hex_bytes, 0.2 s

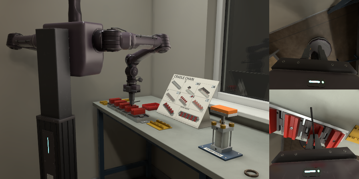R -18 376 1640, 1 100 0, 79 -1 -61, 4. L -515 330 1766, 0 100 0, 100 1 7, 26. Base. Camera 471, 0 17 98, 100 0 0

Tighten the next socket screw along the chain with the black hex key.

7FB80D8017FD80BCF7FEE800800800800800800C46800800800
